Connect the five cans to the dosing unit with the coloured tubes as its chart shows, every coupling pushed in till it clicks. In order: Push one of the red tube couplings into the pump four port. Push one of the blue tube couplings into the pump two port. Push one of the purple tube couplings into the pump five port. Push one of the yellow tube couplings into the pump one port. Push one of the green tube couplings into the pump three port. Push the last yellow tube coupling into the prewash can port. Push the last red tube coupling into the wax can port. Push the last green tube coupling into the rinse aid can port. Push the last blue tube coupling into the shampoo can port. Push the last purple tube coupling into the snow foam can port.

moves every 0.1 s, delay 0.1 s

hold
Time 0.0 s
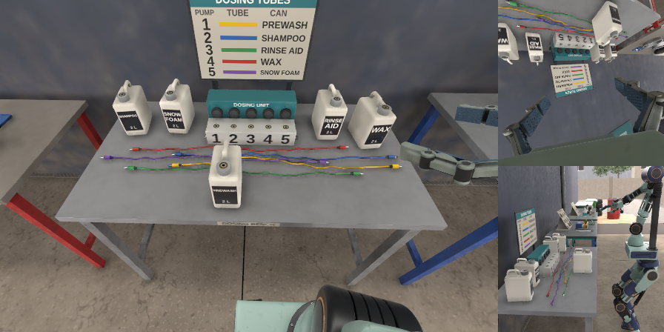C549 R569559318451536579416504446138e531505223

Re502501496
Re504504490
hold
hold
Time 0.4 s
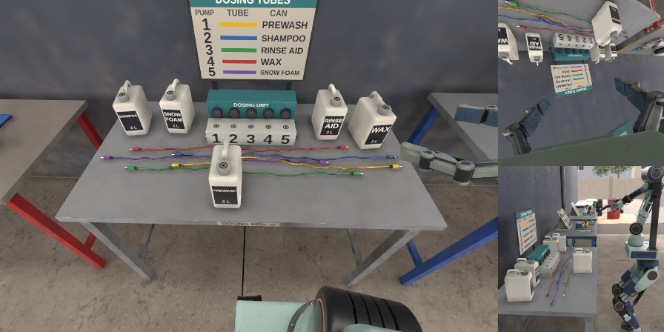C549 R569559318451536579416504446138e532505221

hold
B500501500
B502505500
B505512500
B507519500
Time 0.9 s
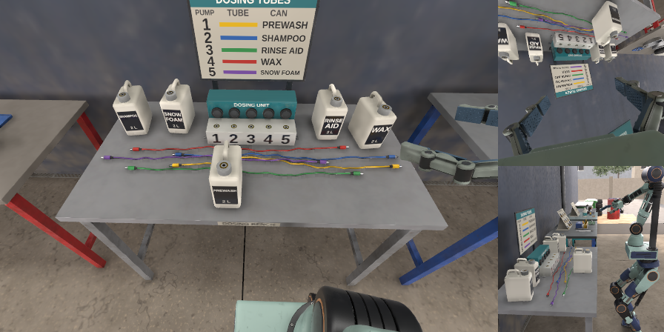C549 R569559318451535579416504446138e531506221

B509524500
B511528500
B512532500
B513534500
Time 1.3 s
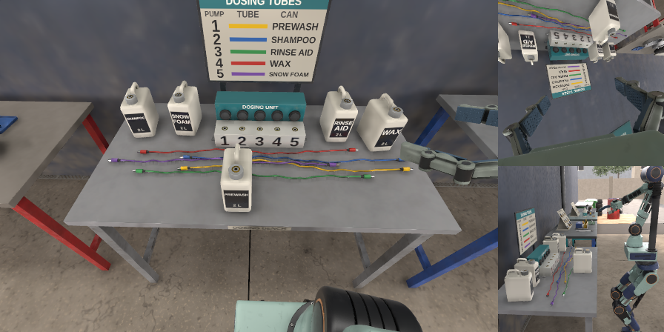C549 R569559318451535579416504446138e532505221

B513534500
B512532500
B511530500
B510526500
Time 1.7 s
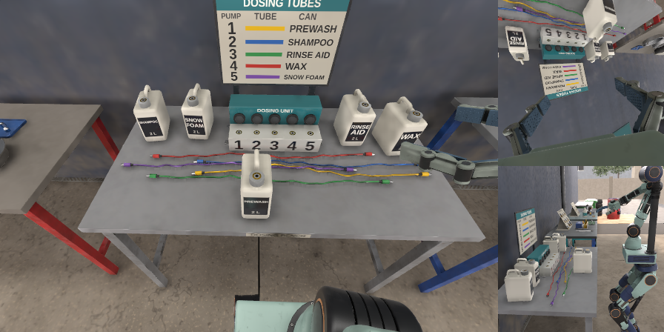C549 R569559318451536579416504446138e532505220

B508521500
B506515500
B503507500
hold
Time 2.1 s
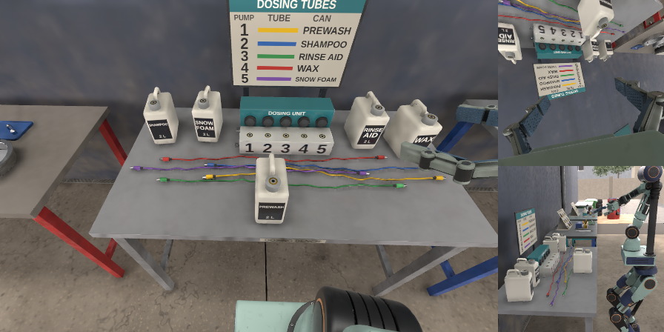C549 R569559318451536579416504446138e532505220

hold
hold
hold
hold
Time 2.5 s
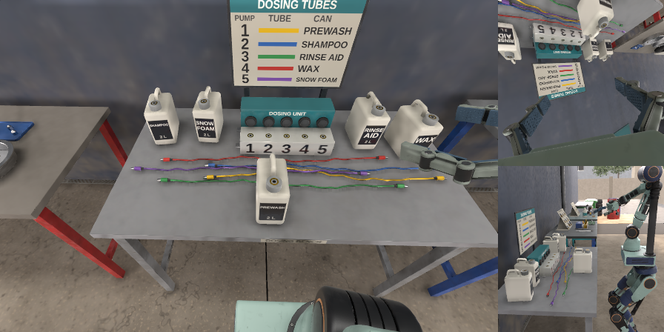C549 R569559318451536579416504446138e532505220

R499500502500499499500
R496499509499496496500
R490498519498492492500
R483498528498487489500
R474497537499482485500
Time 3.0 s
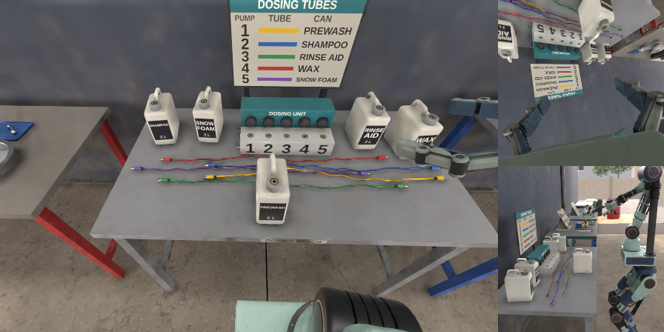C549 R567558322448540576420508441138e533505223

R463497546500477482500
R447496554501472480500
R431498557502469480500
R432504554499475484500
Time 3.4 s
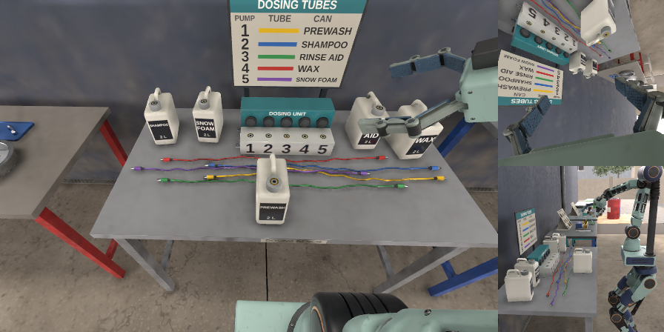C549 R551557342438556555449525417138e537501238

R443512551494486488500
R449518551491493491500
R443522552491495492500
R436525548492495493500
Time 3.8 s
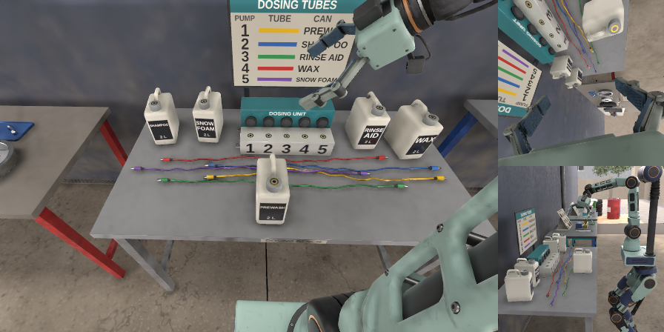C549 R524561365439572532480524405138e535499261

R430526542493495494500e484511549
R425528537494495496500e483514547
R423530531495496498500e481517544
R422529523495496499500e480519539
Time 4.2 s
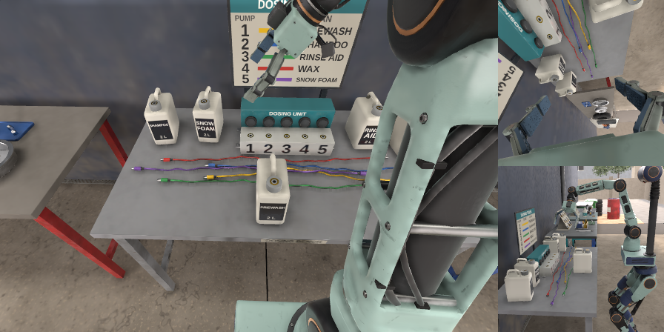C549 R494573383444581516491513401138e527504285

R426527516496497500500e480519534
R430525511496498501500e481519530
R440522505497498502500e484518524
R449518502497499503500e486516519
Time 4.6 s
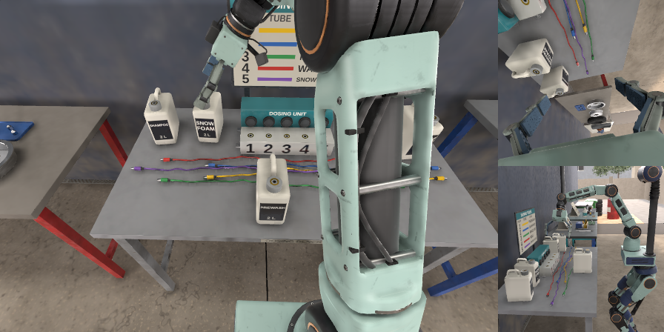C549 R462585391445583505497505400138e518513301

R460514501498499503500e489513514
R470510500498500502500e492509510
R483506500
R493502500500500501500
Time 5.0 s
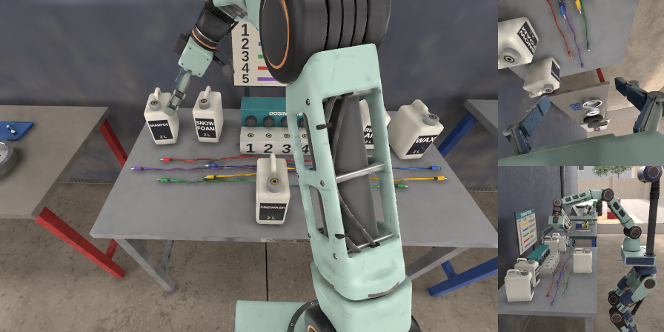C549 R444592391442582500500500400138e512519308

hold
hold
hold
R508489500500500500460
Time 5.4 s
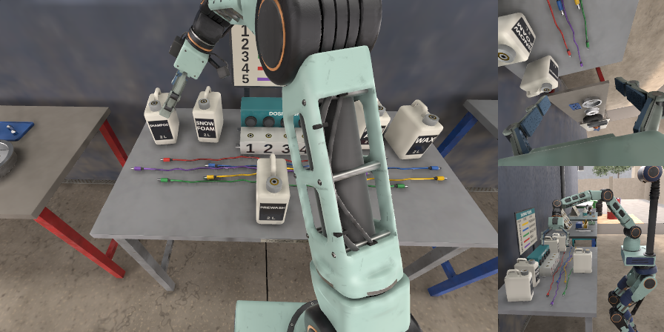C549 R442593391442581500500500400138e512520309

R516481501500500500460
R516493505500500500460
R509516509500500500460
R498537511499500500460
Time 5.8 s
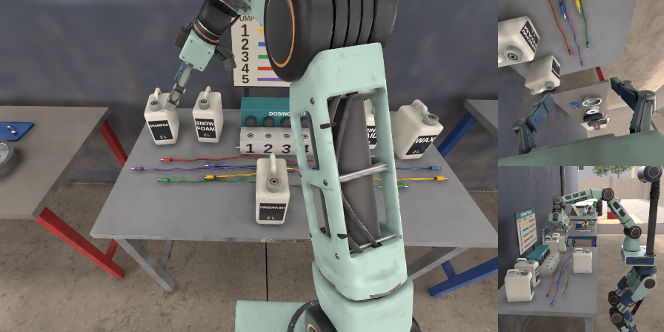C549 R446588392442581501500501400119e514519308

R491545511500500500460
R487549510500500500460
R486550509500500500460
R486550509500500500469
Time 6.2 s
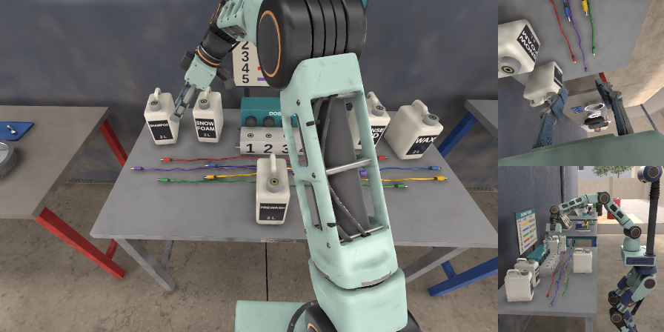C549 R444606396442581500500500400061e512526315

R486548509
R485548509
R485547508
R486545506
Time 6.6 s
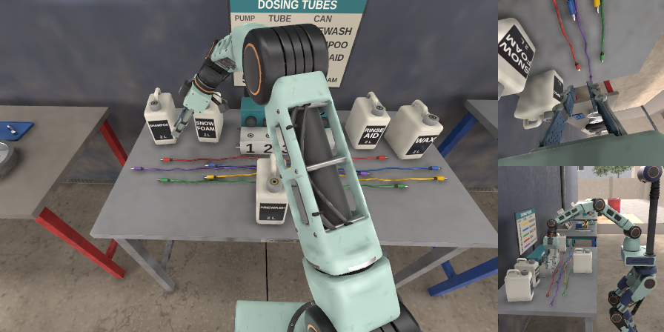C549 R438628400442581499500499400030e507537324

R486541505
R488531503501501501500
R491522501
R496512500
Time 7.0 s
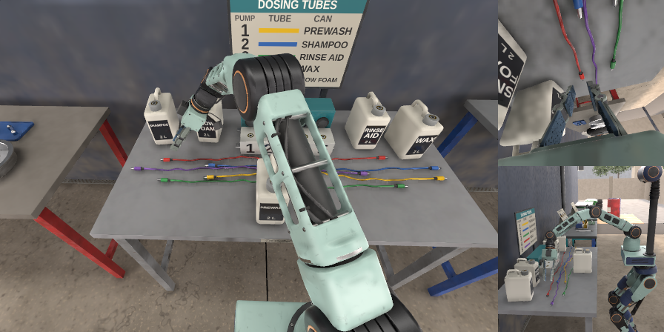C549 R432645402441581500500499400030e504548329

hold
hold
hold
R492507499500500499500
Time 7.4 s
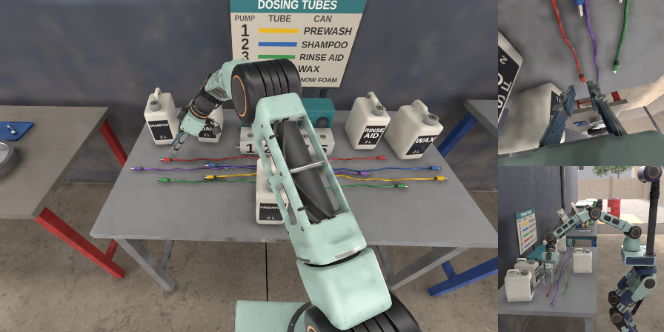C549 R431648402441581500499500400030e503550330

R485515498500499499500
R482521498500499499500
R485521498
R489519499
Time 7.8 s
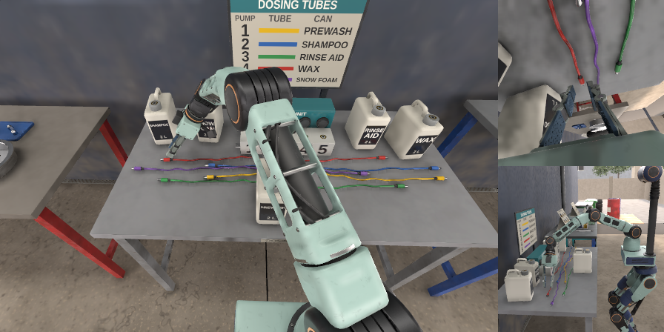C549 R426653401442582500500500400030e499554331

R493517500
R496513500500499500500
R497509500
R499505500
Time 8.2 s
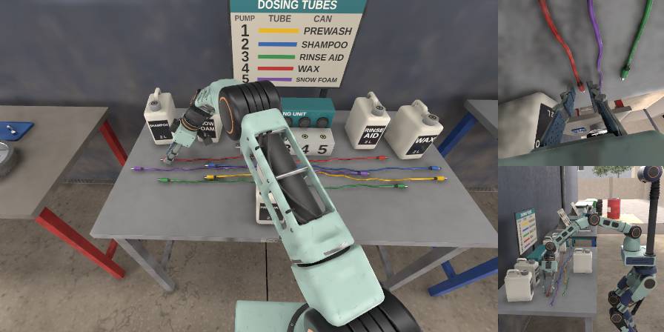C549 R422661401442582499501500400030e497560332

hold
hold
R500499500500501500470
hold
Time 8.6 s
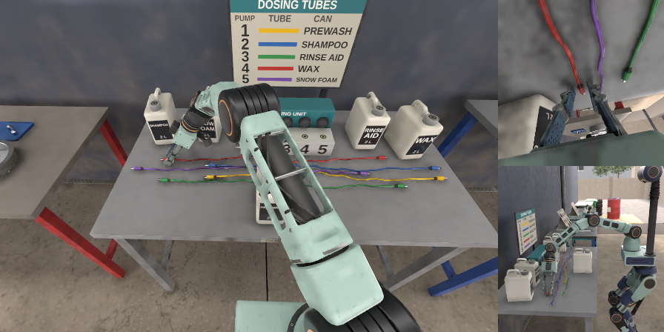C549 R422662401442582499501500400030e497561333

hold
hold
hold
hold
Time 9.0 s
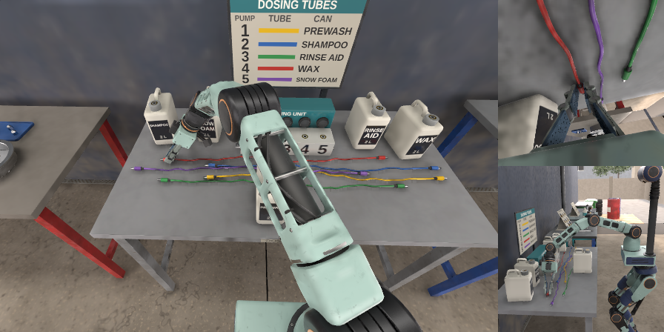C549 R422662401442582499501500400014e497561332

hold
hold
R505486500
R511470500500499499500
R519457499500495497500
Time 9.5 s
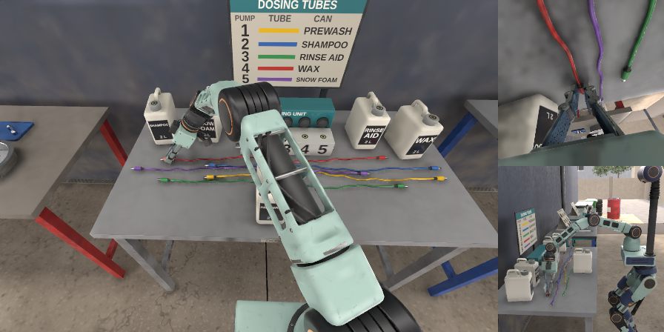C549 R424658401442582500501500400013e498556331

R524456497500492495500
R526457497500488493500
R526460496501485491500
R525465497502484489500
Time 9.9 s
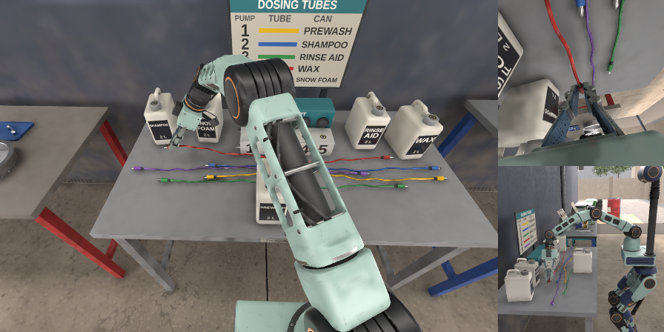C549 R432641400448585495511501401013e500549329

R523466496502484488500
R523468495503485487500
R523468495504485488500
R524468495504485488500
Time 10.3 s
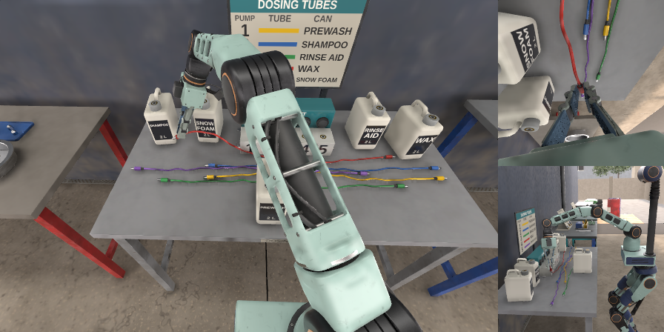C549 R442627398464593488534501406013e499545326

R524469495505484488500
R525470494506484489500
R526470494506485489500
R528472495507485490500
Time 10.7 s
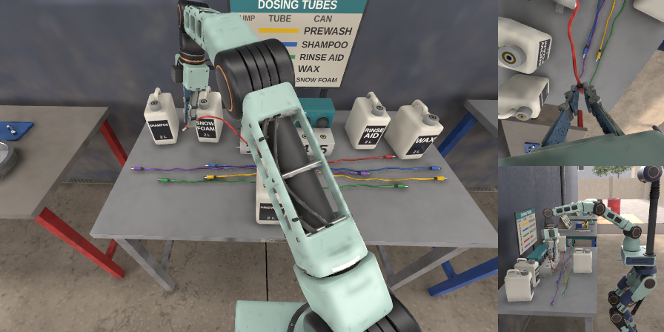C549 R452613396482598490554501416013e499540322

R529474495507485490500
R531475495508485490500
R532478495508485491500
R534481496509485492500
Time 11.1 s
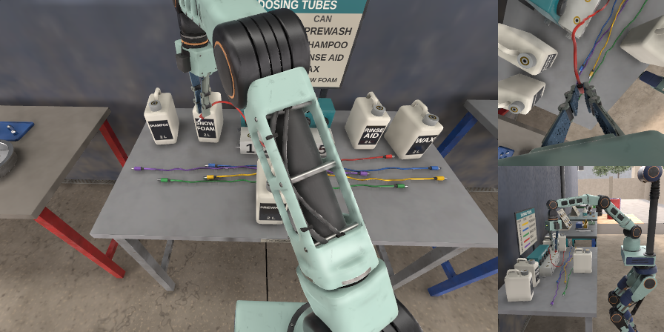C549 R465601394498600498572501430013e500529313

R535484497509486492500
R537487497510485492500
R538490497510485493500
R539494498510485494500
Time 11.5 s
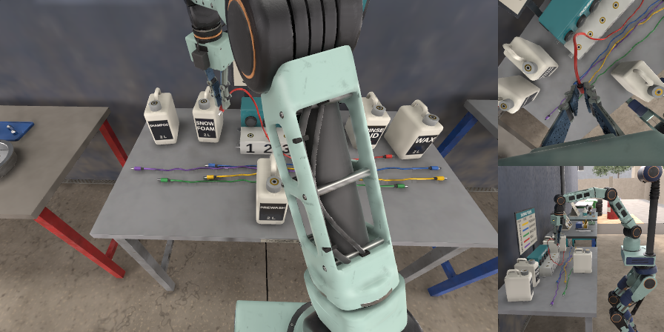C549 R480594393508599513586500448013e506516301

R540499500511485495500
R540503501511486496500
R539504501511486496500
R540507503511485496500
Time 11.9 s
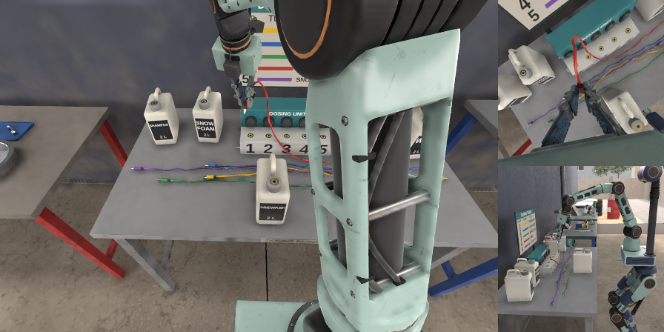C549 R497594392510595531595501468013e515507288

R540511504512485497500
R540515506512486498500
R541519507513487499500
R542523510515492499500
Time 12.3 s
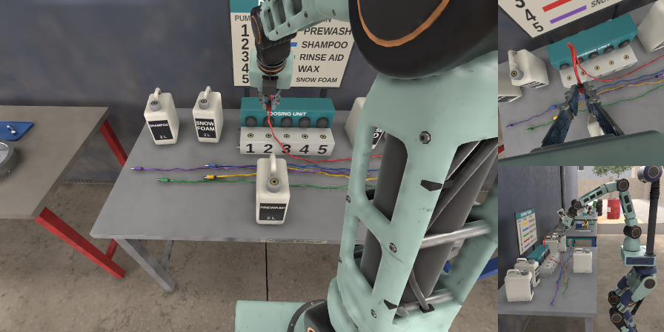C549 R515598394505587549599500490013e524503279

R543528512516497499500
R541532514516502499500
R540535515516506499500
R537537517515507499500
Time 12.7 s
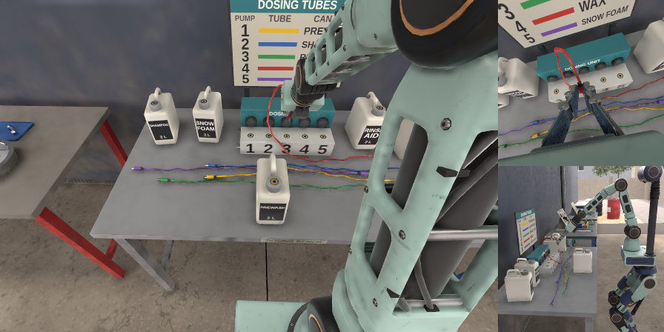C549 R533610399503574567600500496013e529504282

R535537519512507499500e504521545
R529536522509505500500e507525546
R522533524506503500500e506526543
R511527522503502500500
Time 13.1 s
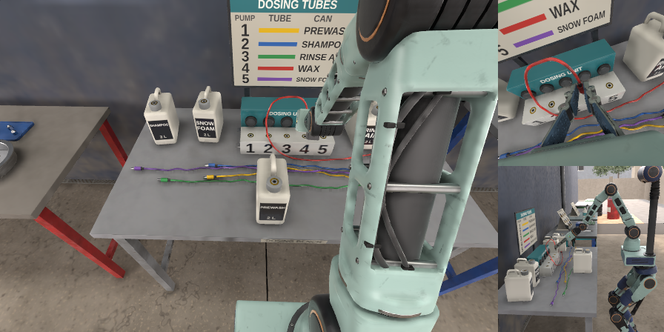C549 R548625406510561579599500487013e531511300

R504519518
R500510511
hold
hold
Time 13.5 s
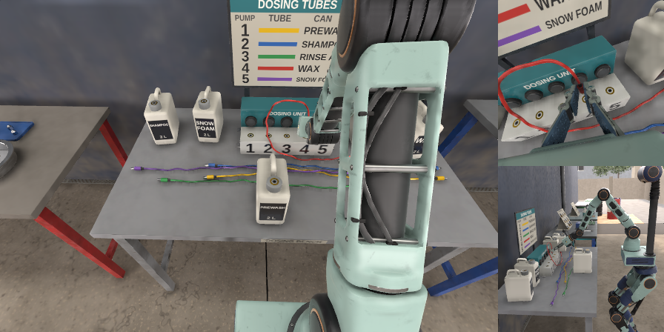C549 R551634414512558580599500485013e531519310

hold
hold
hold
hold
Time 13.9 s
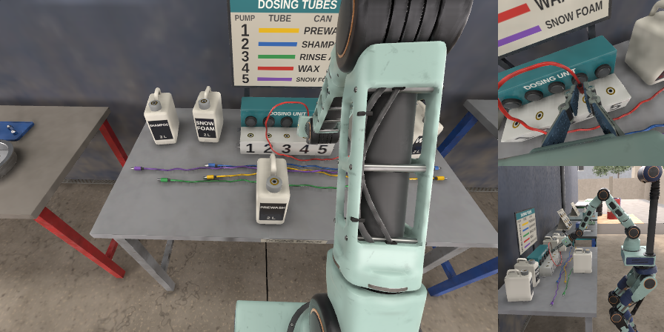C549 R551634414512559580599500485013e531519311

R501507498501500500500
R501513496
R501514496502500500500
R501510497
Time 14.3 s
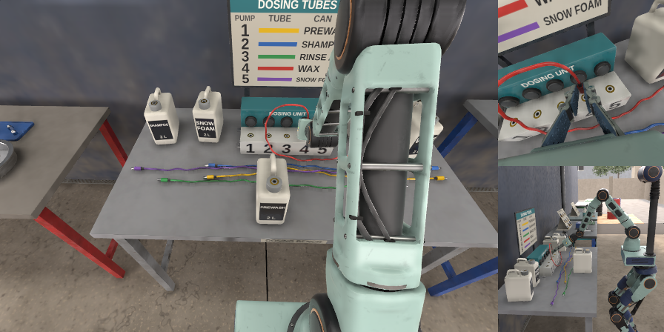C549 R551637413512558581599500485013e531520312

R501508498
R500506499
R500507500
R500509500
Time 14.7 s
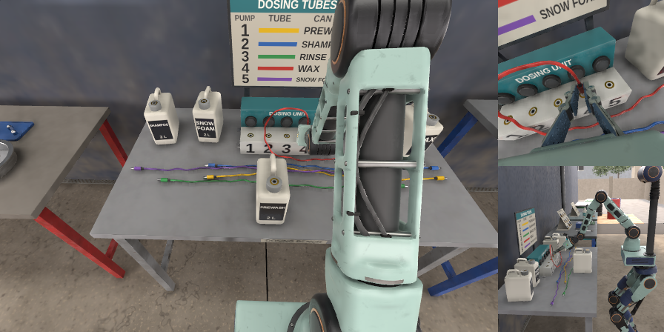C549 R552641412512557581599500485013e532523315

R499512499
R499515499
R499517498
R499520497
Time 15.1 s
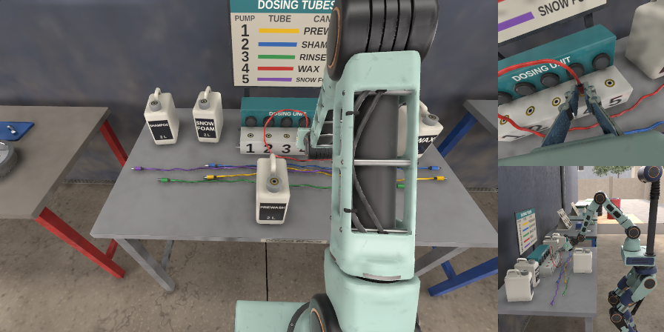C549 R552643413512555583599500485013e531525318

hold
hold
R499510498
R500505499
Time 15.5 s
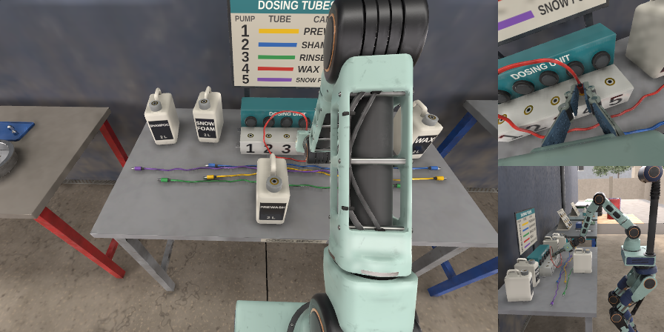C549 R552644413512553584599500485013e531527320

R500502500
R500499500
hold
hold
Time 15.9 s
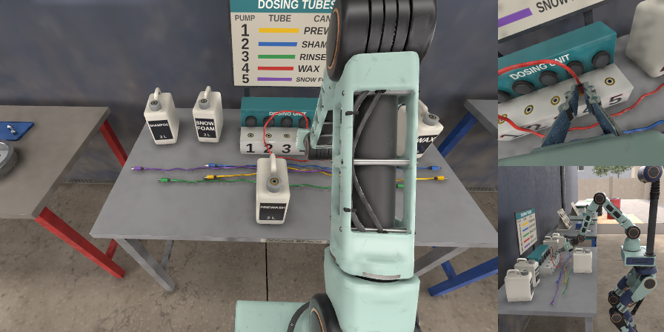C549 R552644412512557582599500485013e532525318

R500499500500500500516
hold
hold
hold
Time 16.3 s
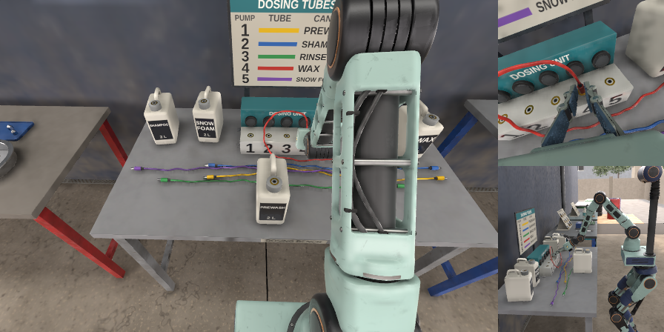C549 R552644412512557581599500485023e532525317

R500499498
R498491487
R498482475499500500500
R503473466495501501500
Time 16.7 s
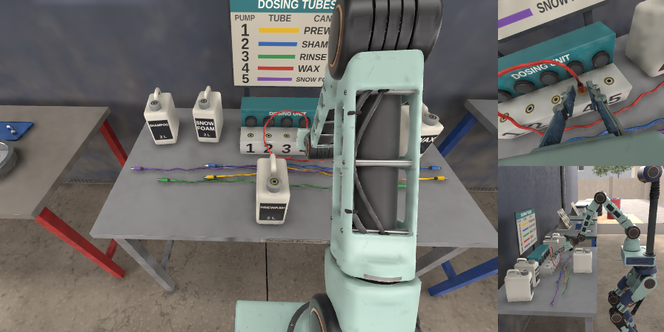C549 R551643410512557581599500485030e531523315

R509471464489502501500
R516473469484503502500
R520477476481504503500
R523479481481505503500
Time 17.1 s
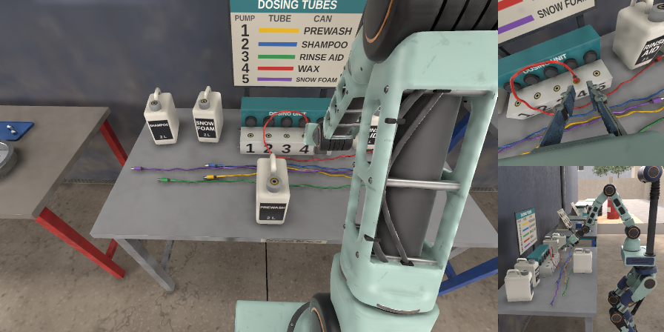C549 R555631396513568572599500483030e534510297

R526479482481506503500
R528481483481504503500
R528482484481501504500
R527485487482496504500
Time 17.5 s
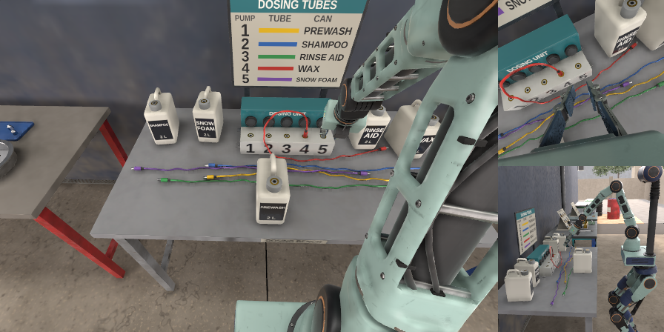C549 R565622388513586550597499476030e542505286

R526487489483492503500
R527490490484489503500
R525492492485487502500
R524494494486486501500
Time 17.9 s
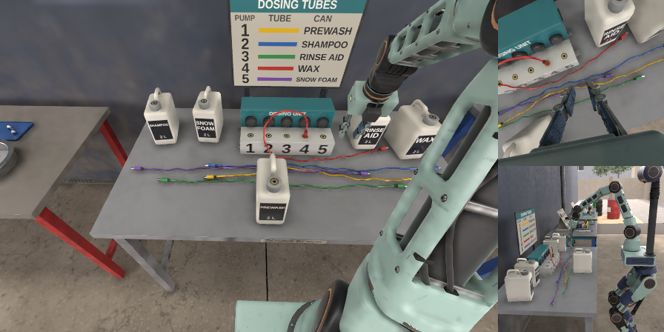C549 R576616382504596528599500487030e550508288

R523495495487486500500
R523496496487486499500
R524497497487486498500
R523498498488486497500
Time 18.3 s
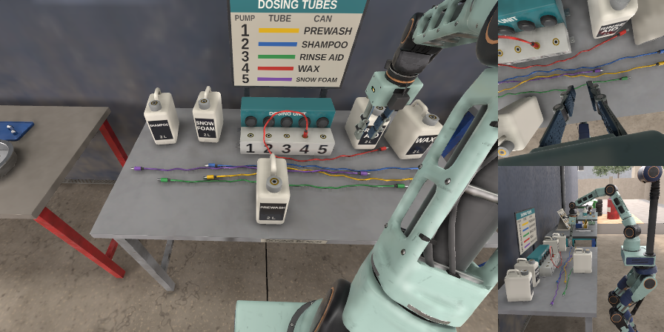C549 R586613380499600508600500509030e558514296

R523498498488486497500
R523499498487486496500
R523501500488486496500
R522502500488486495500
